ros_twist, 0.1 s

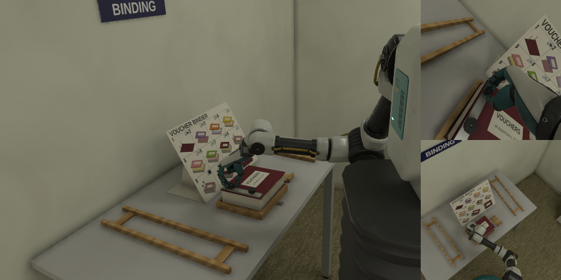R 471 -435 94, 1 0 -100, 98 -20 1, 14, tips 11 34 123, 25 64 125, 7 63 124, -10 42 56, -22 41 51. Base. Camera 235 659 696, 25 -90 -36, -97 -23 -9

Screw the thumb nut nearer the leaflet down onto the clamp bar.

twist: {linear: {x: 0.000, y: -0.004, z: 0.001}, angular: {x: 0.02, y: 0.01, z: -0.02}}
gripper: {position: 0.000}
thumb: {thumb_x: 0.000, thumb_y: 0.000, thumb_z: 0.000}
index: {index_x: 0.000, index_y: 0.000, index_z: 0.000}
middle: {middle_x: 0.000, middle_y: 0.000, middle_z: 0.000}
ring: {ring_x: 0.000, ring_y: 0.000, ring_z: 0.000}
little: {little_x: 0.000, little_y: 0.000, little_z: 0.000}
cmd_vel: {linear: {x: 0.000, y: 0.000}, angular: {z: 0.00}}
